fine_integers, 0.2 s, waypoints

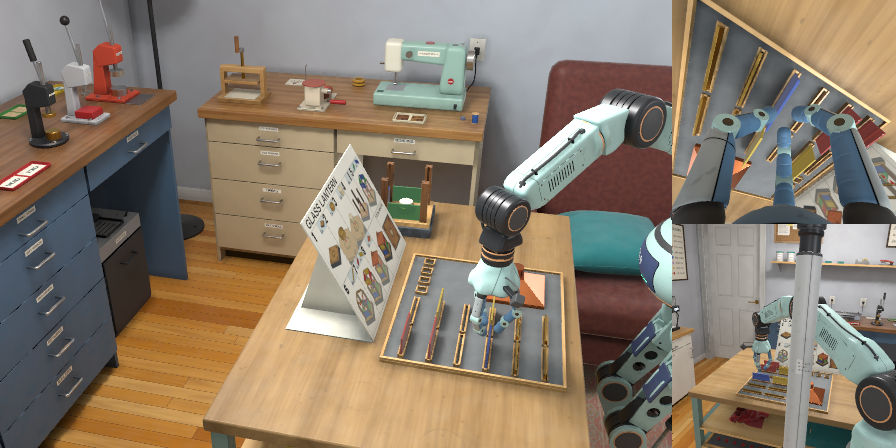R 479 464 945, 0 1 -100, 100 -7 0, 21, tips 0 -18 147, 16 9 146, -16 9 147. Base. Camera 560 1626 1780, 17 -86 -48, -98 -19 0
47875,46427,94522,-22906,-21422,-82,2096,0,-1806,14696,1632,927,14629,-1604,942,14660,0,0,0

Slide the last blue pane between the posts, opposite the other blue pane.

47851,46317,93622,-22905,-21423,-82,2092,0,-1808,14692,1636,941,14625,-1610,955,14656,-10,-3,0
